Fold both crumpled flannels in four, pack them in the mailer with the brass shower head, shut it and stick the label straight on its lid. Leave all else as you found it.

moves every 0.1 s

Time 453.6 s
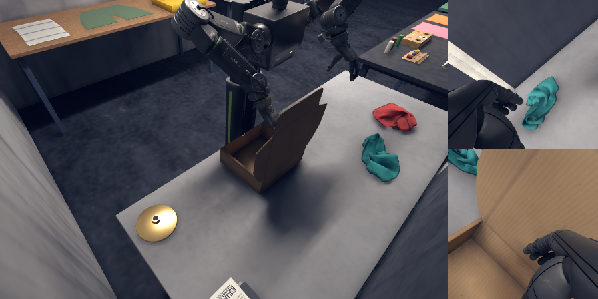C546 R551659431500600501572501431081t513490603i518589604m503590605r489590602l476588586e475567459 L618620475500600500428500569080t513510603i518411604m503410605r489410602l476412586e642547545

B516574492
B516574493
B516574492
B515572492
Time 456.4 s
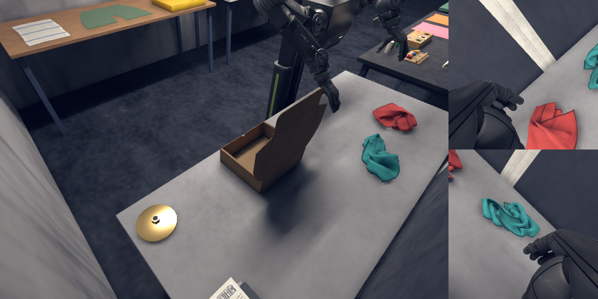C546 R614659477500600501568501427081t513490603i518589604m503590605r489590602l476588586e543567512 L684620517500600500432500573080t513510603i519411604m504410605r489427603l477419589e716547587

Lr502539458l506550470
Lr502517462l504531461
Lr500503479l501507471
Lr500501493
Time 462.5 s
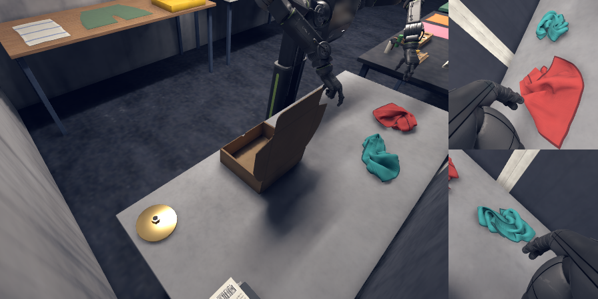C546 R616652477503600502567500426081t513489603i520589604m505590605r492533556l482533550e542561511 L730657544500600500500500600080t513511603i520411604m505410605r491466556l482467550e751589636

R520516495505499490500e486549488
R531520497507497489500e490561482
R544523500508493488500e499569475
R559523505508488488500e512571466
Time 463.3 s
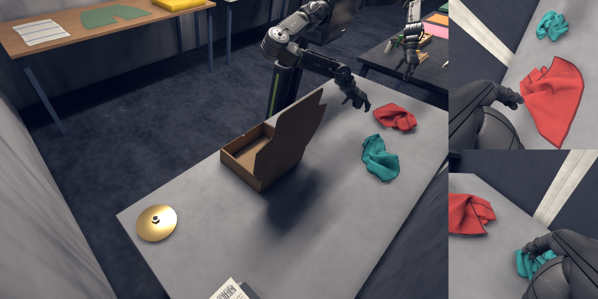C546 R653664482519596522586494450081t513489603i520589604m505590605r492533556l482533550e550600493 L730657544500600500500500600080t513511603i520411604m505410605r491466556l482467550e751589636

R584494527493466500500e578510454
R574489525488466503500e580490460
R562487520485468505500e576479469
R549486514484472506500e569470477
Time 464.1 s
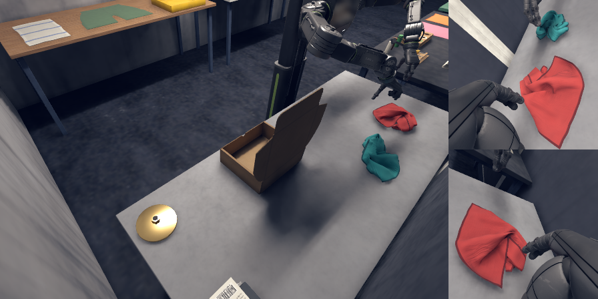C546 R685658490501600502600499506081t513489603i520589604m505590605r492533556l482533550e591591476 L731657545500600500500500600080t513511603i520411604m505410605r491466556l482467550e751590636

R503497500497497501500
hold
hold
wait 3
R499499502
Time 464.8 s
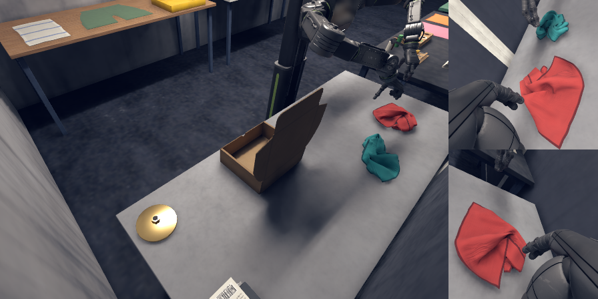C546 R685657490500600500600500508081t513489603i520589604m505590605r492533556l482533550e592589476 L730657544500600500500500600080t513511603i520411604m505410605r491466556l482467550e751589636

hold
hold
R499499501
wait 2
R504507500500493500500i500497501m500499500 L500507497500503500500i500503501m500501500
R509514500500485500500t500508502i500493502m500496500r500500499 L501514493500506500500t500492502i500507502m500504500r500500499
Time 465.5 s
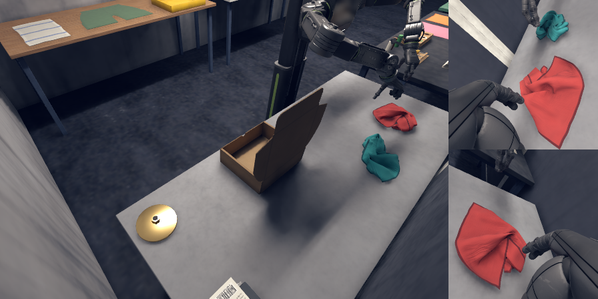C546 R685657490500600500600500509081t513489603i520588605m505589605r492533556l482533550e593589476 L731658544500600500500500600080t513511603i520412604m505411605r491466556l482467550e751589636

R513521499500479500500t500502501i500496501m500498500 L502521489500508500500t500498501i500504501m500502500
R516522498500477500500t500506501i500495500m500494500 L503523488500509500500t500494501i500505500m500506500
R516523498500477500500t500505500m500490500 L503523488500509500500t500495500
R516523499500477499500t500508500i500495500m500488500 L502523489500509500500t500492500i500506500m500507500
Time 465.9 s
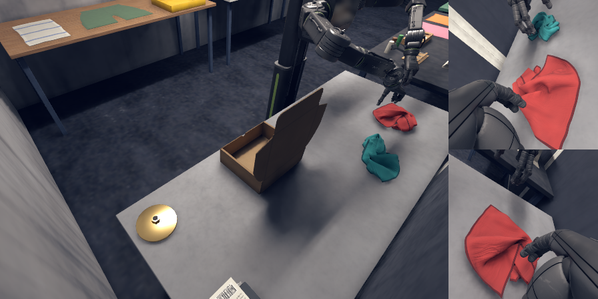C546 R690665489499600500595501532072t513497605i520581606m505582605r492533555l482533550e600594475 L731665541500600500510500600073t513503605i520419606m505417605r491466555l482467550e752591630

R515523500500476499500t500510500i500496500m500495500 L502522489499509500500t500490500m500510500
R515523500500476499500t500505500i500494500m500495500 L502523489499509500500t500495500i500506500m500507500
R515523499499476499500t500504500i500490500m500495500 L502523488499509499500t500496500i500510500m500509500
R515523499499477499500t500506500i500489500m500493500 L502524488500509499500t500494500i500510500m500507500
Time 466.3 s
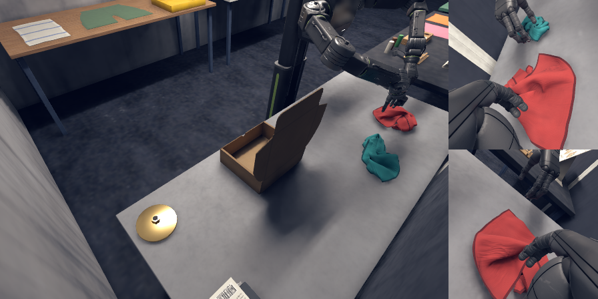C546 R695672489499600500583500556056t513504605i520573606m505573605r492533555l482533550e608603477 L732672537500600500520500598056t513496605i520427606m505426605r491466555l482467550e752594624

R514524499500478499500t500509500i500496500 L502524489500508499500t500491500i500504500
R513526500500480500500t500506500i500496500m500495500 L502526490500507500500t500494500i500504500m500505500
R510530500500484500500i500496500m500495500e528522512 L501530493500506500500i500504500m500505500
R507533501499489500500t500503500m500495500e526521511 L500533495t500497500
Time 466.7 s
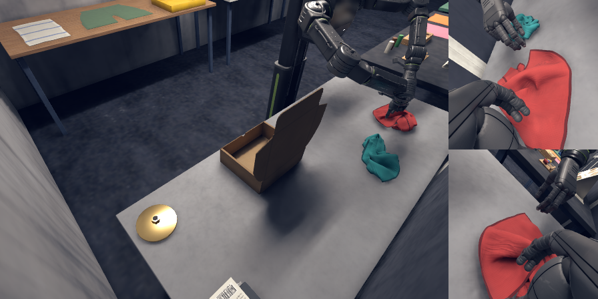C546 R700681489500600501568500573042t513512605i520566606m505567605r492533555l482533550e617611480 L733681533500600500528500596041t513488605i520434606m505434605r491466555l482467550e752597617

R503535501t500508499i500496499m500496499 L499535498500503500500t500492499i500504499m500504499
R501534501499497499500t500501500i500499500m500499500 L499534499t500499500i500501500m500501500e496519485
R499529500t499500500 L499529500t500494499i500503499m500504499
R499523500t500498500 L499522501t500502500i500499500m500499500
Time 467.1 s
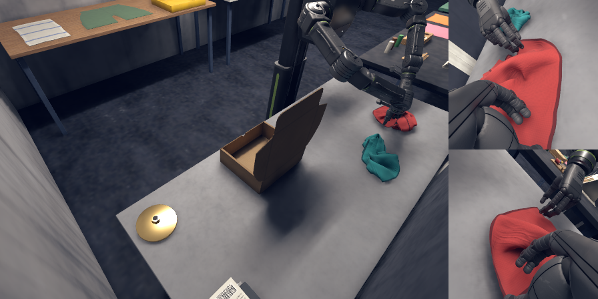C546 R701692489500600500564500577036t513515604i520563606m505564605r492533555l482533550e622618483 L734692532500600501531500595033t513484604i519437605m505437605r491466555l482467550e751604613

R498514500500500500500 L499514501
Lm500498501
hold
hold
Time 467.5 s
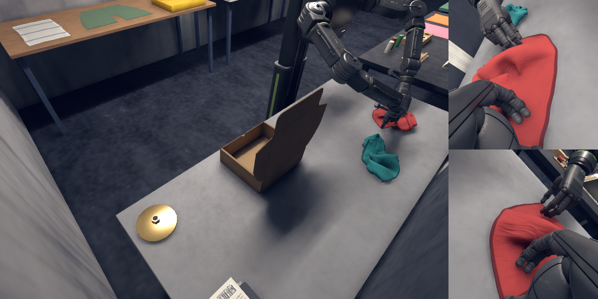C546 R701695489500600500564500577036t513515604i520563606m505564605r492533555l482533550e623620484 L734696532500600500531500595035t513485604i520437605m505437605r491466555l482467550e751606612

hold
Li501500500
hold
R500499500
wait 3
R499501501 L498502501
R499503501 L498503501
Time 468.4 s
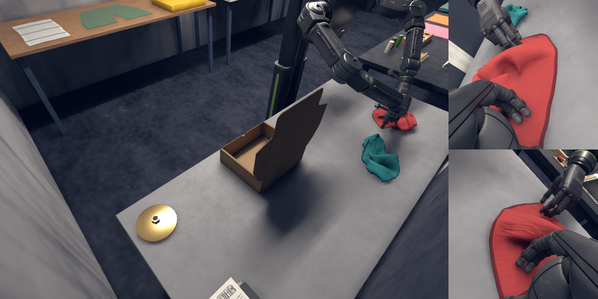C546 R701696489500600500564500577036t513515604i520563606m505564605r492533555l482533550e623620484 L734696532500600500531500595036t513485604i520437605m505437605r491466555l482467550e751606612

L499504501i499499500
Li499499501m501499501
Rt500501500
Lm501498501
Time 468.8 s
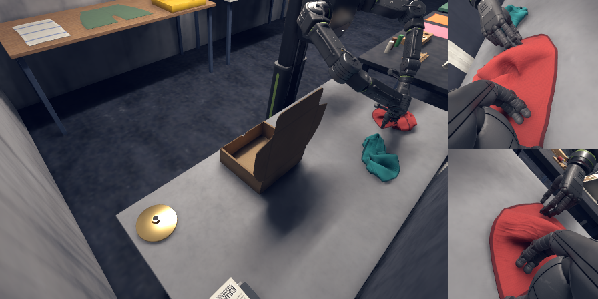C546 R701696489500600500564500577036t513514604i520563606m505564605r492533555l482533550e623621485 L734696532500600500531500595035t513485604i520437605m506437605r491466555l482467550e750606612

L499504501t500499500
Ri501501499 Li500498500
hold
Lm500498500
L499503501t500499501i501497501m499498501
R499501500t500502500i499500500m501500500
Rt500505500i499496501m500495500 L499502501t500495500i500504500m500504500
Lt500494500i500506500m500505500
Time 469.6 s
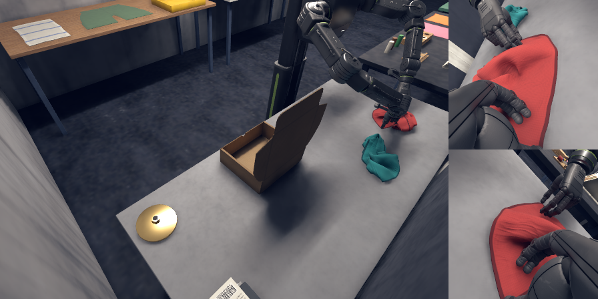C546 R701696489500600500564500577035t513515604i520563605m506563605r492533555l482533550e624621485 L733695532500600500531500595035t512484605i520437606m505437605r491466555l482467550e750606612

Rt500505500i500496500m500495500 Lt500493500i500507500m500505500
Rt500504500i500495500m500495500 Li500506500m500505500
Rt500504500i500495500m500495500 Lt500494500i500507500m500505500
Rt500504500i500495500m500495500 Lt500494500i500507500m500505500
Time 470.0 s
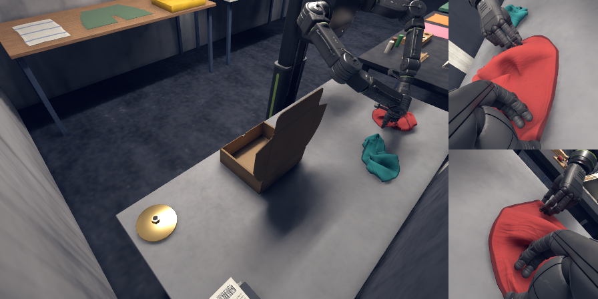C546 R701696488500600500564500577024t512520604i520557605m505556605r492533555l482533550e623620485 L733695532500600500531500595021t512478605i520444606m505444605r491466555l482467550e750606612

Rt500504500i500495500m500495500 Lt500494500i500507500m500505500
Rt500504500i500495500m500495500 Lt500494500i500507500m500505500
Rt500505500i500495500m500495500 Lt500494500i500507500m500505500
Rt500505500i500495500m500495500 Lt501493500i500507500m500505500
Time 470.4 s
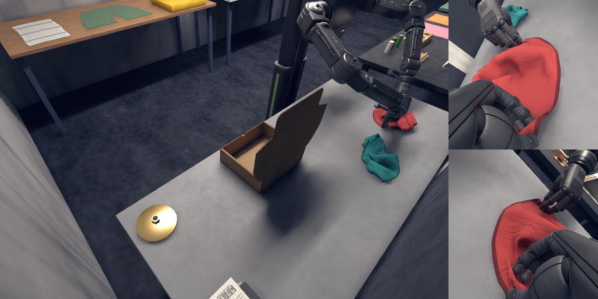C546 R701696488500600500564500577014t512524605i520551605m505550605r492533555l482533550e623620485 L733695532500600500531500595006t512470605i520453606m505450605r491466555l482467550e750606612

Rt500505500i500495500m500495500 Lt501493500i500507499m500506500
Rt500505500i500494500m500495500 Lt500493500i500507498m500506500
Rt500505500i500494500m500495500 Lm500506499
Rt500505500i500494500m500495500 Lt500493498m500503499
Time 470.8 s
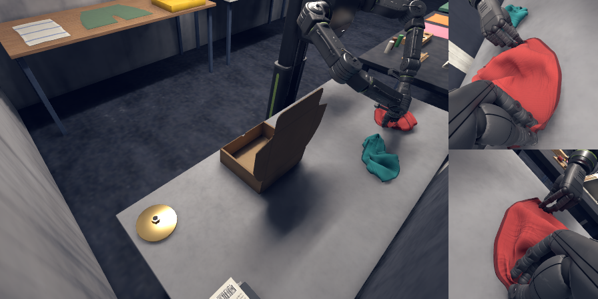C546 R701696488500600500564500577003t512529605i520545606m505544606r492533555l482533550e623620485 L733695532500600500531500595000t512468606i522457606m506454606r491466555l482467550e751606611

Rt500506500i500494499m500494500 Lt501484495i497509497m499507497r500500499l501500499
Rt500506500i500495499 L500503502500500500500t502478493i495511496m499509496r500500497l501500498
Rm500497499 Lt502476492i495512495m499510495
R499502500t501510497i498495498m499495497 Ll501500498
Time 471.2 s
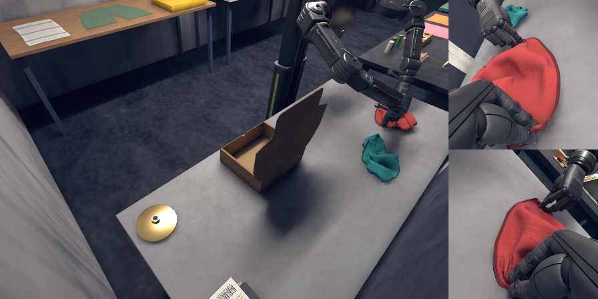C546 R701695489500600500564500577000t512530606i520540605m506541607r492533555l482533550e623620484 L734695532500600500531500595000t512468606i522457606m506454606r492466553l482467548e751606612

Rt502517494i497493497m499491495r500500498l501500498 Lr500500498l501500498
Rt502521492i497491496m498489494 Li494510496m499511495r500500498
Rr500500497l501500498 Lr500500498l500500498
Rl501500498 Lr500500498l500500498
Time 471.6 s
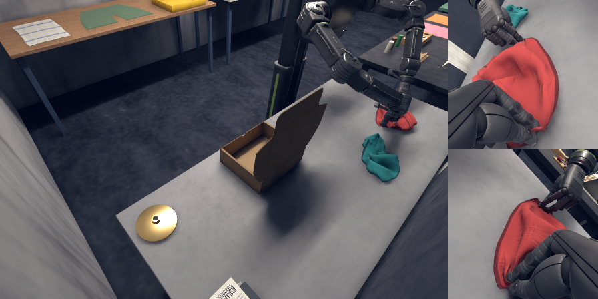C546 R701695488500600500564500577000t512530606i521538604m507541606r492533553l483533548e623620485 L734695532500600500531500595000t512468606i522458605m506455606r492466551l483467546e751606612

R499496501i496494497r500500498 L499497502r500500498
R499485501r500500498l500500498 L499486502r500499498l500499499
R499472501r500500498l500500498 L498474502l500499499
R498462502500501500500r500500498e490478490 L497463502500499500500
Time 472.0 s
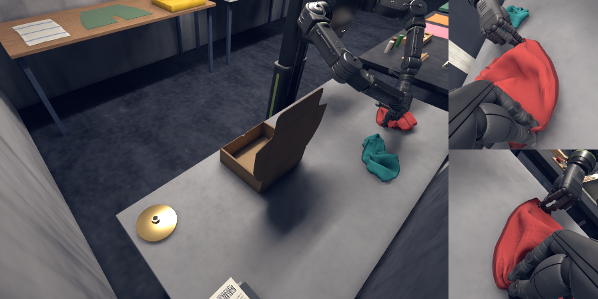C546 R701692488500600500564500577000t512531606i520539605m507541606r492533551l482533546e622618483 L734692532500600500531500595000t512468606i522458605m507455606r492466549l482466544e751604613

R494456504500503500500r500501498l500501498e485473488 L493456505500497500500r500499499l500499499
R489450506500506500500e478468486 L489450510500495500500
R485445508500509500500e472462485 L485444514500492500500
R481441511500512500500r500501499l500501499 L482440517500490500500r500499499
